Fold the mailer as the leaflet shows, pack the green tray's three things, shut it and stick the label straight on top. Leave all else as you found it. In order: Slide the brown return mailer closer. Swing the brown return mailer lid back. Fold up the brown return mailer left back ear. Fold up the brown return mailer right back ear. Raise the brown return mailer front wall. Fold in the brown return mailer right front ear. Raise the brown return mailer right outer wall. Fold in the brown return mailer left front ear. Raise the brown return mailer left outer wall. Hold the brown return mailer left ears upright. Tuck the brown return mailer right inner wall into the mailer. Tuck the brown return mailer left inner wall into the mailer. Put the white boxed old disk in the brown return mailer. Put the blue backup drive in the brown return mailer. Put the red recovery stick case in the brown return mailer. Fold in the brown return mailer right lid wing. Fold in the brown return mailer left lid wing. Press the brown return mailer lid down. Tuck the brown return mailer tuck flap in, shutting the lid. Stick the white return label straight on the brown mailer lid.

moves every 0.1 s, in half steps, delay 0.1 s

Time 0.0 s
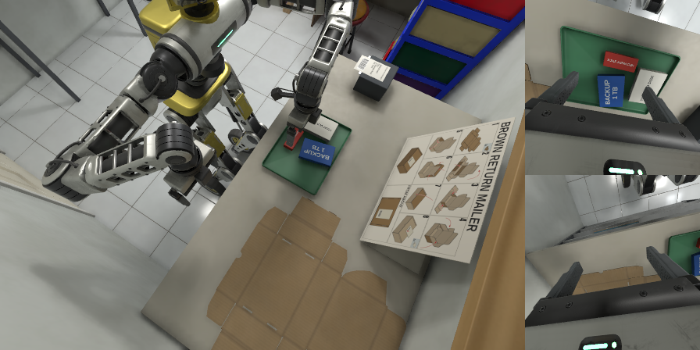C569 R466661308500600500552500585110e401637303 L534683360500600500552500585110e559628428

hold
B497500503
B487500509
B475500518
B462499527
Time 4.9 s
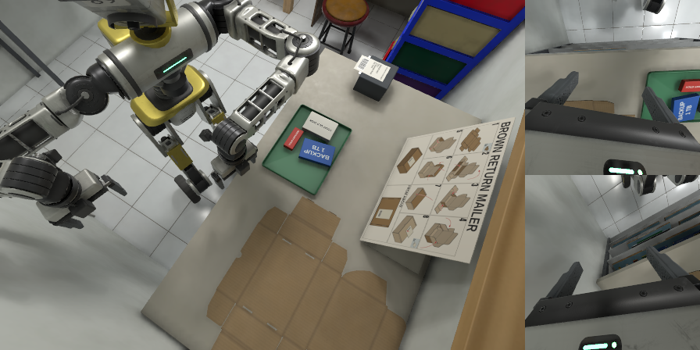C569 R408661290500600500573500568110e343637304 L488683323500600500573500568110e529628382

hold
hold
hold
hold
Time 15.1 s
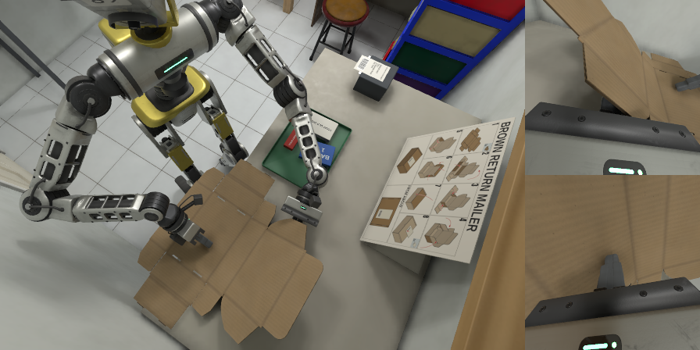C569 R466709275553577465564436458000e365670297 L522695274455524414411500546000e528674390

L452432530494522505500
L441444537497522503500
L436456542499520502500
L433472545500516500500
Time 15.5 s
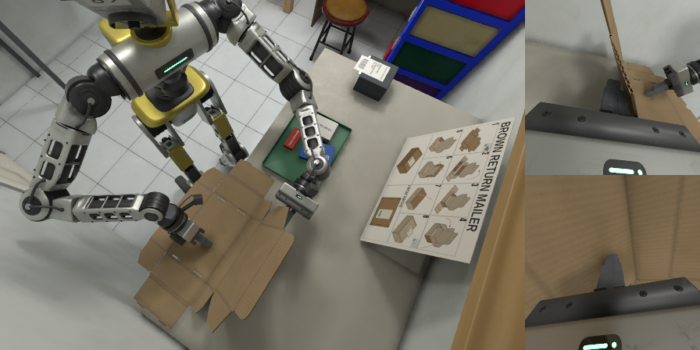C569 R466709275553577465565436458000e365670297 L512680280442518420419500559000e533672395

L430482546500514500500
L428498548
L428510546502506501500
L436520542
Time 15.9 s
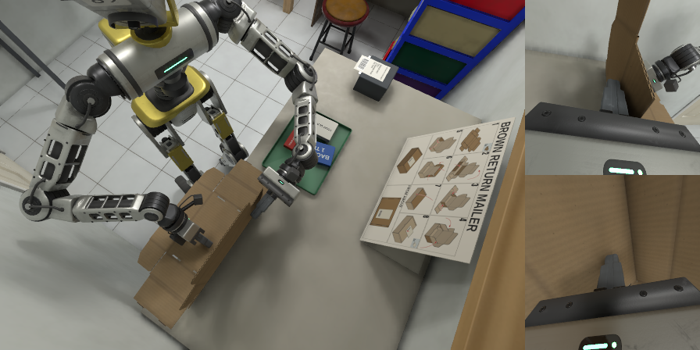C569 R466709275553577465565436458000e365670297 L497675290435518426425500566000e537673402

L446526534
L454528528
L467528520
L504512495
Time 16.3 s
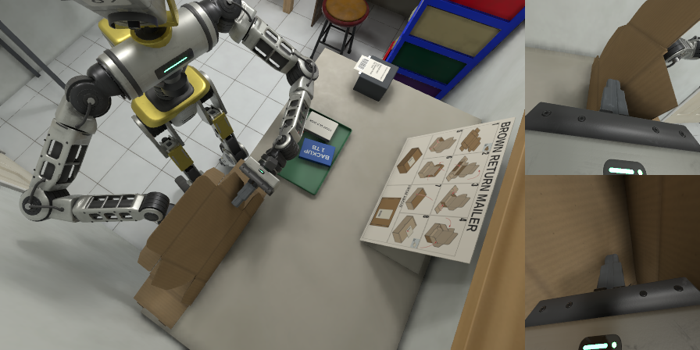C569 R466709275553577465565436458000e365670297 L485679299434518427426500567000e538675408

L545494467500500500500
L574490447
L586500440500496500500
L586518440500492500500
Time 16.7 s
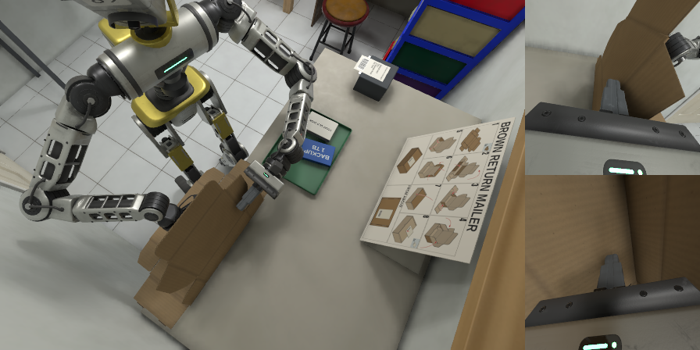C569 R466709275553577465565436458000e365670297 L491679294434518427426500567000e537676405

L581534445502486501500
L572550452502480499500
L566560465506474495500
L560562503522468488500e531480530
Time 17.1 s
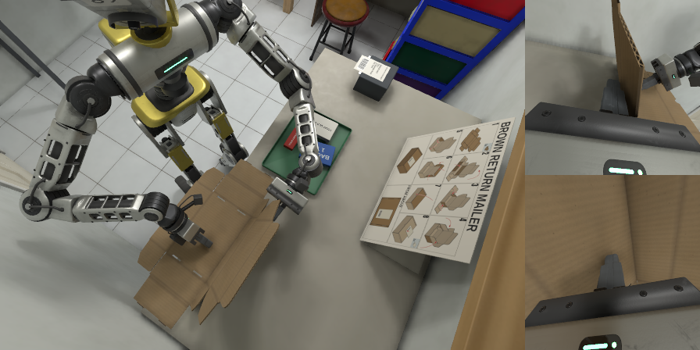C569 R466709275553577465565436458000e365670297 L508685283441518421420499560000e532676398

L557554540539466480500e569434558
L549546560546468478500e576394554
L534546560549476477500
L512544545554488478500
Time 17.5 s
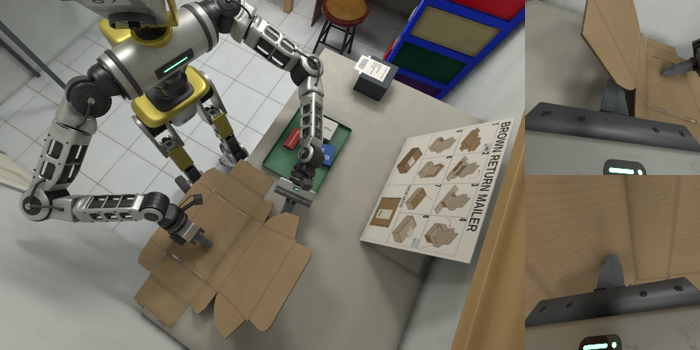C569 R466709275553577465565436458000e365670297 L520696289464543417408499540000e542665406

L491542531558498480500
L479536521556502481500
L480530517547504482500
L488518511530504490500
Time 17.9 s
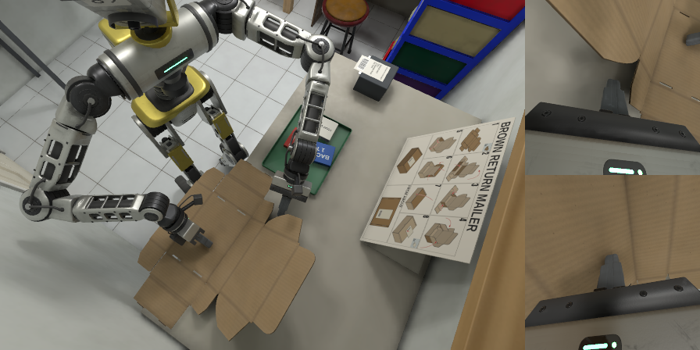C569 R466709275553577465565436458000e365670297 L519704297477576439407500536000e544647400

hold
hold
L501502496500500500500
L496502499
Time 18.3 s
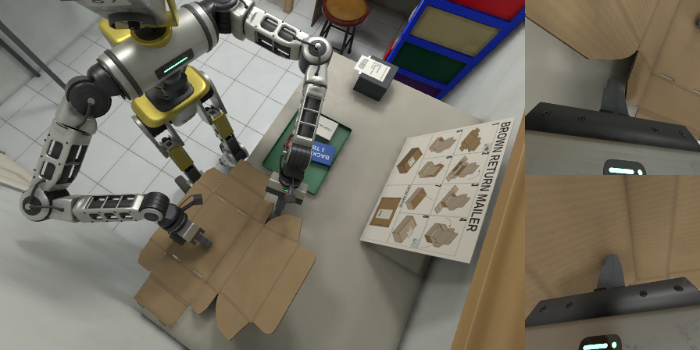C569 R466709275553577465565436458000e365670297 L518706299479584450407500537000e542644395

L481498507
L464490516
L456482522
L450482527500502500500
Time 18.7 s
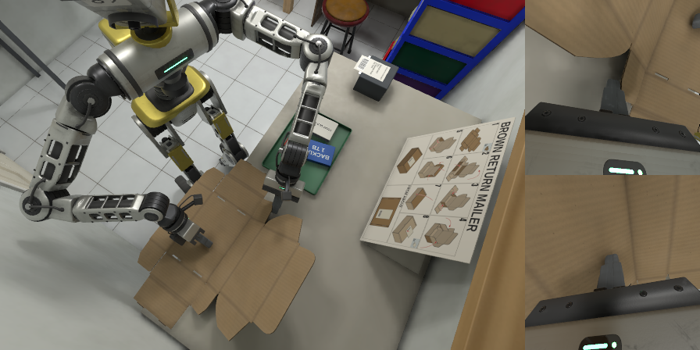C569 R466709275553577465565436458000e365670297 L515704301480584449407500537000e543642396

L451482525
L450484521
L450482506
L450484492
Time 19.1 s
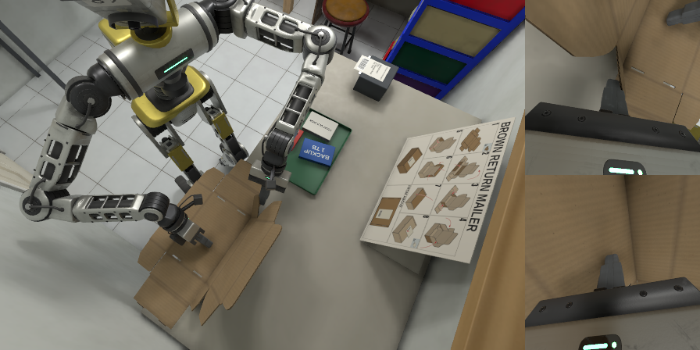C569 R466709275553577465565436458000e365670297 L504700306480584449407501537000e544638398

L454484472e479486465
L460490459e471486456
L470498452e468496453
L478506448e469510457
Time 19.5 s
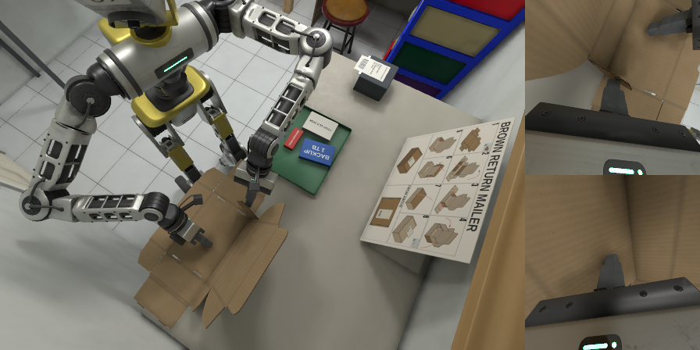C569 R466709275553577465565436458000e365670297 L494697302480584449407501538000e539635391

Re501502502 L485512445
L491522447
L498528451
L504528459
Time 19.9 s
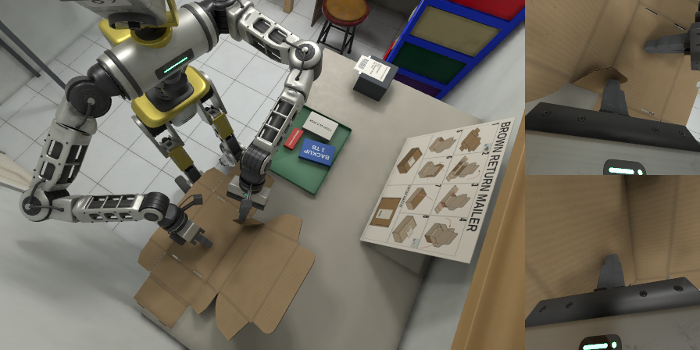C569 R466709275553577465565436458000e365670297 L491699291480584449407500538000e532637382

L507524469
L508516479
L507486504
L505454526501502498500
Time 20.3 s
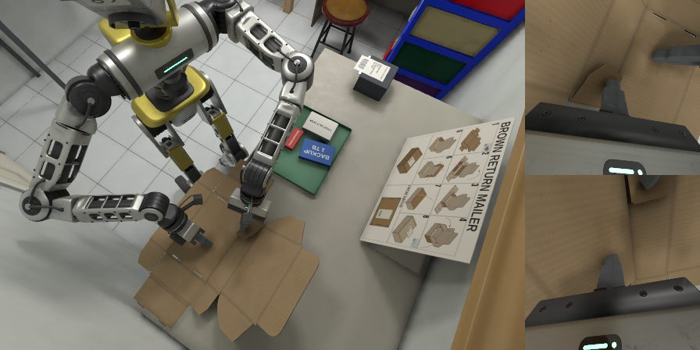C569 R466709275553577465565436458000e365670297 L491703285480584449407500538000e528642378

L490450541500510492500
L467470542500518485500
L445504523500522485500
R497526503 L437530500503522488500
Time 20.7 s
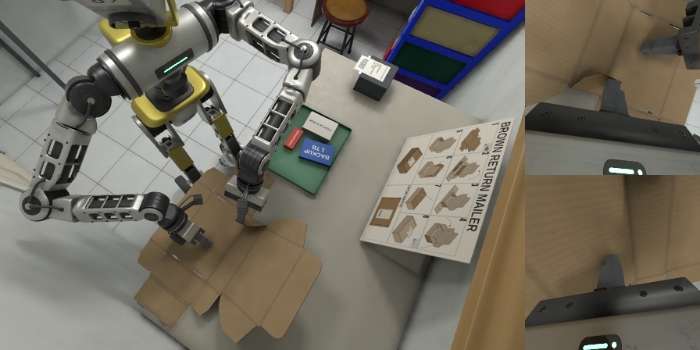C569 R466709275553577465565436458000e365670297 L488694293481585450410506544000e532634382

R497504503 L436544475509518496500
R493478502505502504500 L444544456511510505500
R489452495503502503500 L453540455510504509500
R485436481503502503500 L460534465508502509500
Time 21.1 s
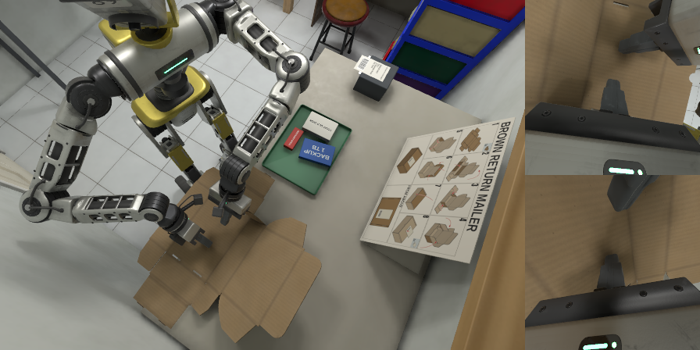C569 R465708275552579466565438456000e365669296 L476702289478588457417506555000e523639374

R473446450508500507500 L477532481505502506500
R460460422514498510500 L492532491
R456466408516498511500 L501530498500500500500
R455470405516498511500 L502526501
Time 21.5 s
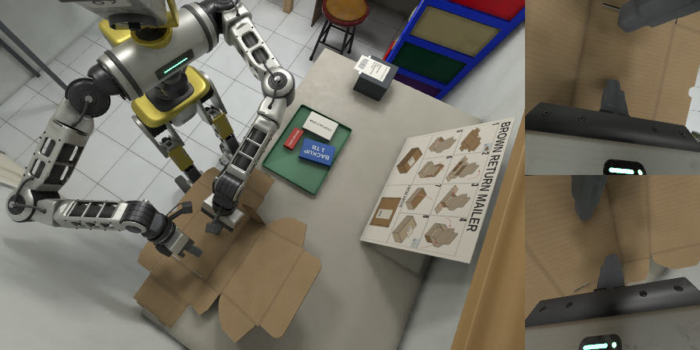C569 R460696265548583470568444453000e363662294 L470709284474588461417500556000e516645369

R456472402516498511500 L502528501
R465476400516496509500
R494486398512498508500
R527500402507498504500
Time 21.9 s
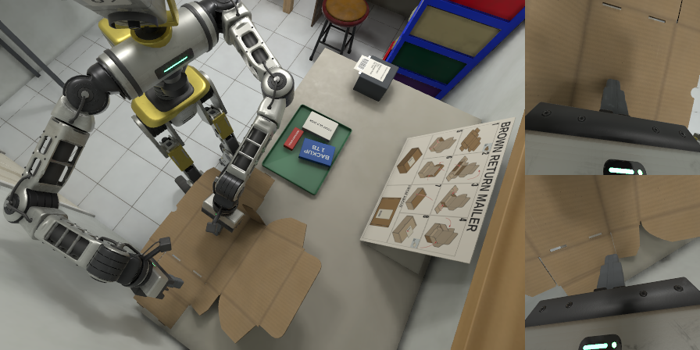C569 R451689245542589481573454449000e368658291 L470709284473588460417501556000e516646369

R559514411
R575524422
R572524438496502499500
R558520452
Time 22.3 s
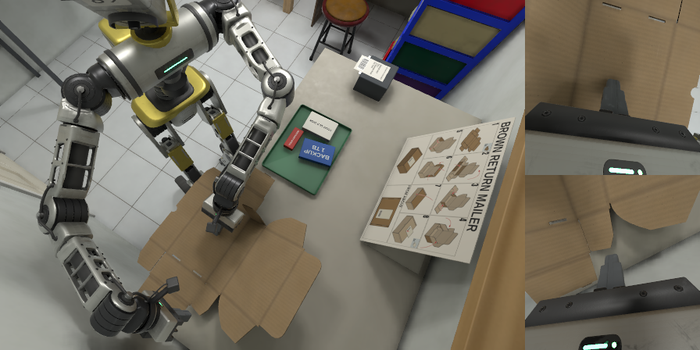C569 R461691227542590486574458448000e390659285 L470709284473588460417501556000e516646369

R532514470
hold
R502504494
hold
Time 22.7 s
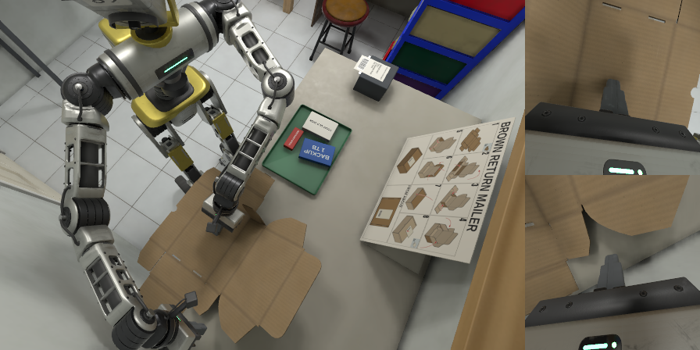C569 R468693221542589484573456448000e401657285 L470709284473588460417500556000e516646369

hold
hold
R500506494
R500508492
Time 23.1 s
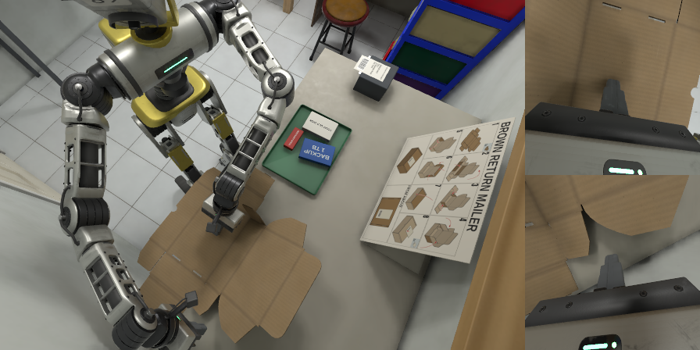C569 R468693221542589483573456448000e401657285 L470709284473588460417501556000e516646369

hold
hold
R502508499
R510528507
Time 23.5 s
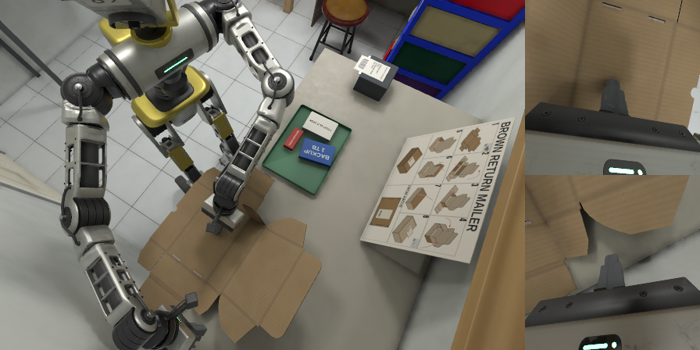C569 R468693220542589483573456448000e402657285 L470709284473588460417501556000e516646369

R516552517
R520564523
R519560522
R506536523
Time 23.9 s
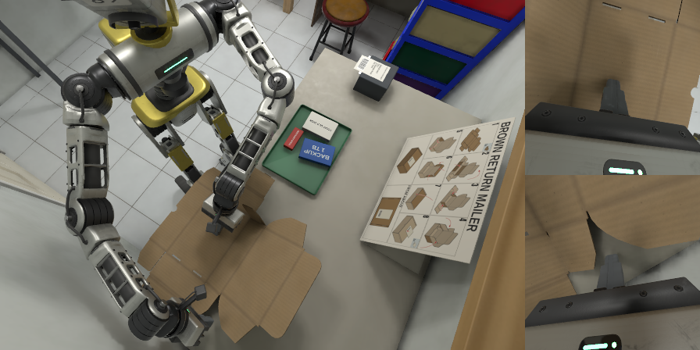C569 R472703224542589483573456448000e401661286 L470709284473588460417501556000e516646369

R489510524
R475490520
R468488524504500501500
R458496529
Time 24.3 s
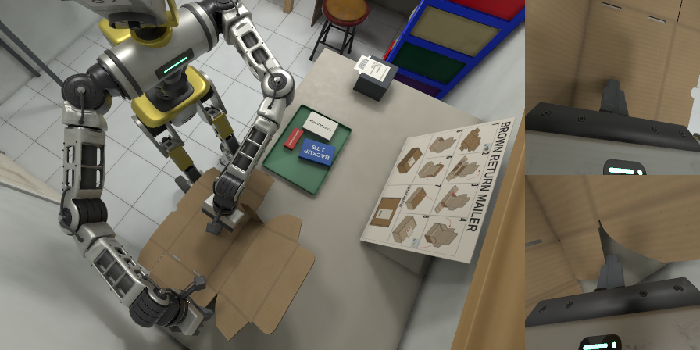C569 R469703228543589482572455448000e395664287 L470709284473588460417500556000e516646369

R450504535
R449506539
R455506541507498506500
R474496547515496513500
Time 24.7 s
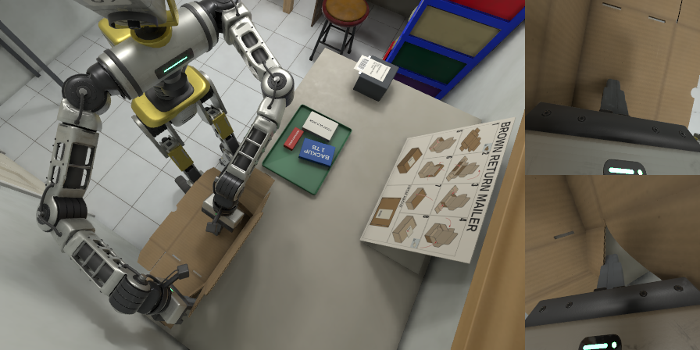C569 R460699236543589483572455447000e382663288 L470709284473588460417501556000e516646369

R491486552523496519500
R512482551525496520500
R526490547524496517500
R537500544521496514500
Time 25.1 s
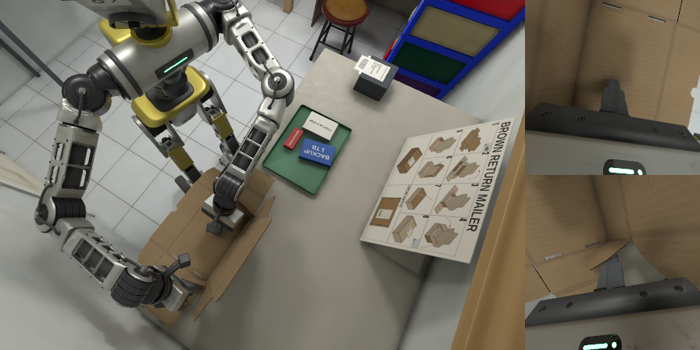C569 R459697247531595498578473444000e383661287 L470709284473588460417501556000e516646369

R541510539517498513500
R545522532512498510500
R543530525
R537532515504500501500
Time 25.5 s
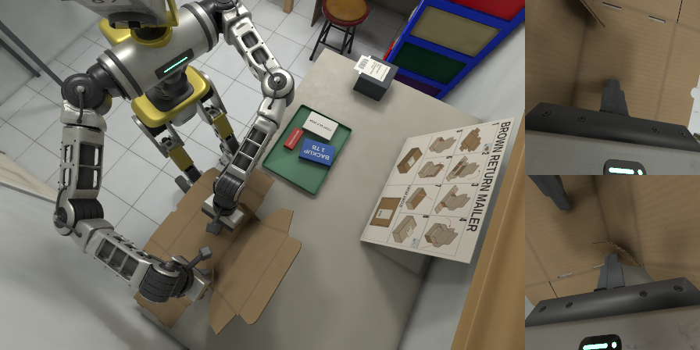C569 R468699255524597509581485443000e394662286 L470709284473588460417501556000e516646369

R529530508502500501500
R522528502
R516520496
R500488487
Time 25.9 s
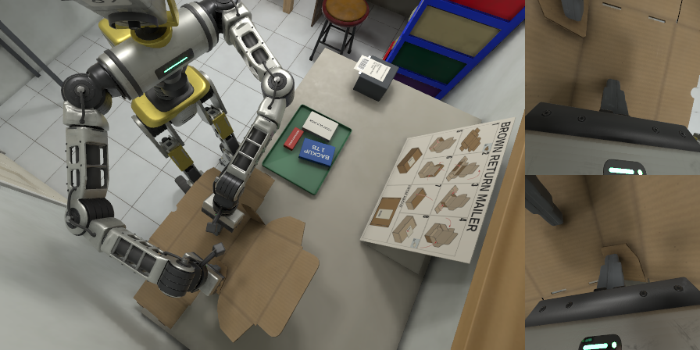C569 R473704257523597510581486443000e399664287 L470709284473588460417501556000e516646369

R481454480e493484494
R460438480499500498500e471482493
R444444486495500496500
R420462502490502491500
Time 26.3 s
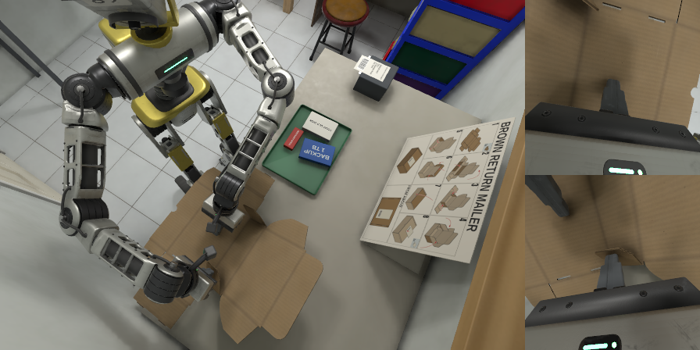C569 R468695254524597508581485443000e397661286 L470709284473588460417500556000e516646369

R401484519487500486500
R395502538485494479500
R403512553485488475500
R420518560487482473500
